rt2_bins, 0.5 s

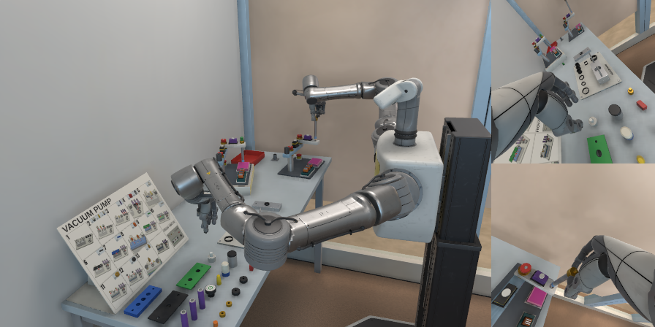R 438 -733 1041, -1 -3 -100, -23 -97 3, 7, tips 17 34 122, 19 67 123, 7 48 68, -11 46 60. L 645 217 932, 0 0 -100, -11 99 0, 37, tips 14 -24 134, 26 -77 135, 7 -78 135, -11 -43 71. Base. Camera 145 1240 1583, 31 -88 -36, -95 -31 -5

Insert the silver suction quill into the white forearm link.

0 127 128 125 128 128 128 255 128 128 128 128 128 128 128 128 128 128 128 128 128 128 128 128 128 128 164 128 128 128 128 128 128 128 128 128 128 128 128 128 128 128
